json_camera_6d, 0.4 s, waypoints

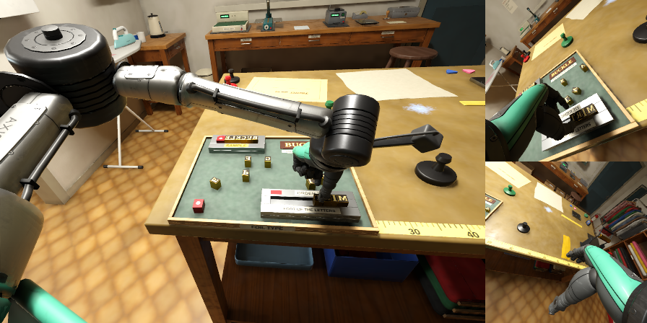R 531 -8 48, 7 78 62, 43 -59 69, 96, tips 15 -12 123, 21 106 124, 4 106 125, -13 107 122, -28 104 102. L 154 53 458, 7 78 62, -5 63 -78, 16, tips 15 -26 124, 16 -68 125, 7 -44 71, -10 -40 65, -21 -39 59. Base. Head 26 31. Camera 402, -7 -78 -62
{"right": {"position": [0.531, -0.008, 0.048], "rotation": [-0.899, -0.223, 0.376, 0.432, -0.585, 0.686], "gripper": 0.096, "thumb": [0.015, -0.012, 0.123], "index": [0.021, 0.106, 0.124], "middle": [0.004, 0.106, 0.125], "ring": [-0.013, 0.107, 0.122], "little": [-0.028, 0.104, 0.102]}, "left": {"position": [0.154, 0.053, 0.458], "rotation": [0.996, -0.028, -0.082, -0.047, 0.626, -0.779], "gripper": 0.016, "thumb": [0.015, -0.026, 0.124], "index": [0.016, -0.068, 0.125], "middle": [0.007, -0.044, 0.071], "ring": [-0.010, -0.040, 0.065], "little": [-0.021, -0.039, 0.059]}, "base": [0.000, 0.000, 0.000], "head": [0.452, 0.536]}

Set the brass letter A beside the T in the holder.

{"right": {"position": [0.531, -0.008, 0.048], "rotation": [-0.899, -0.223, 0.376, 0.432, -0.585, 0.687], "gripper": 0.096, "thumb": [0.015, -0.012, 0.123], "index": [0.021, 0.106, 0.124], "middle": [0.004, 0.106, 0.125], "ring": [-0.013, 0.107, 0.122], "little": [-0.028, 0.104, 0.102]}, "left": {"position": [0.176, 0.026, 0.483], "rotation": [0.888, -0.336, 0.314, 0.454, 0.530, -0.716], "gripper": 0.015, "thumb": [0.015, -0.026, 0.124], "index": [0.016, -0.067, 0.125], "middle": [0.007, -0.044, 0.074], "ring": [-0.010, -0.040, 0.066], "little": [-0.021, -0.039, 0.059]}, "base": [0.000, 0.000, 0.000], "head": [0.452, 0.536]}
